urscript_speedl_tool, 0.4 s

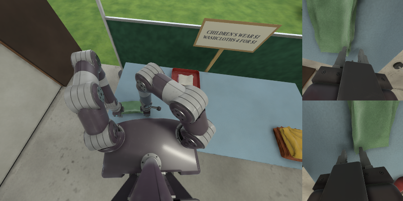R -31 811 267, 0 100 1, -5 -1 100, 39. L -244 809 260, 0 100 0, 4 0 -100, 39. Base. Camera 847, 0 91 42, 100 0 0

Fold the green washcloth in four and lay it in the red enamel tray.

speedl(in_tool([0.003, 0.037, -0.024, -0.03, -0.13, -0.32]), a=5) # right
rq_move(141) # right
speedl(in_tool([0.015, 0.005, -0.023, 0.00, 0.00, -0.38]), a=5) # left
rq_move(142) # left
set_base([0.000, 0.000, 0.000])
